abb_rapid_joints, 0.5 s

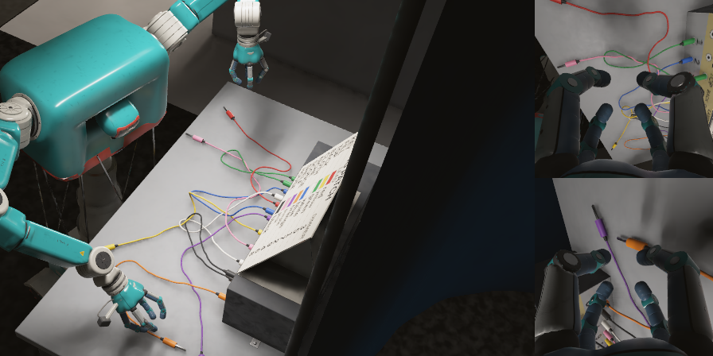R joints 94 69 -120 107 27 -25 -42, 572 -309 84, 69 19 -70, -66 56 -49, 40, tips 0 -27 123, 26 0 123, 0 27 123, -26 0 123. L joints 146 108 -119 137 113 -89 -82, 290 357 297, 16 0 -99, 69 71 11, 40, tips 0 27 123, 27 0 123, 0 -27 123, -26 0 123. Torso joints 466. Base. Camera 1134 -842 1513, -34 57 -74, 77 63 13
T_ROB_R: MoveAbsJ [94.0,69.3,-119.7,106.5,27.2,-24.8,-42.1], vmax, fine, tool0;
T_ROB_R: g_MoveTo 40.1;
T_ROB_R: Set_thumb [0.0,-26.8,123.3];
T_ROB_R: Set_index [26.2,0.0,123.2];
T_ROB_R: Set_middle [0.0,26.8,123.3];
T_ROB_R: Set_ring [-26.5,0.0,123.4];
T_ROB_L: MoveAbsJ [146.5,108.2,-119.0,137.3,113.2,-89.0,-82.5], vmax, fine, tool0;
T_ROB_L: g_MoveTo 40.2;
T_ROB_L: Set_thumb [0.0,26.6,123.0];
T_ROB_L: Set_index [27.0,0.0,123.3];
T_ROB_L: Set_middle [0.0,-27.0,123.4];
T_ROB_L: Set_ring [-26.4,0.0,123.2];
Set_torso [466.1];
Set_base [0.0,0.0,0.0];

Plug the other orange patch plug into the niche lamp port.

T_ROB_R: MoveAbsJ [87.2,60.1,-116.7,93.5,25.6,-20.7,-41.2], vmax, fine, tool0;
T_ROB_R: g_MoveTo 40.3;
T_ROB_R: Set_thumb [0.0,-27.0,123.5];
T_ROB_R: Set_index [26.6,0.0,123.3];
T_ROB_R: Set_middle [0.0,27.1,123.4];
T_ROB_R: Set_ring [-26.8,0.0,123.6];
T_ROB_L: MoveAbsJ [146.5,108.3,-119.0,137.4,113.3,-89.0,-82.4], vmax, fine, tool0;
T_ROB_L: g_MoveTo 101.0;
T_ROB_L: Set_thumb [0.0,60.6,123.2];
T_ROB_L: Set_index [60.3,0.0,123.5];
T_ROB_L: Set_middle [0.0,-60.2,123.6];
T_ROB_L: Set_ring [-60.2,0.0,123.5];
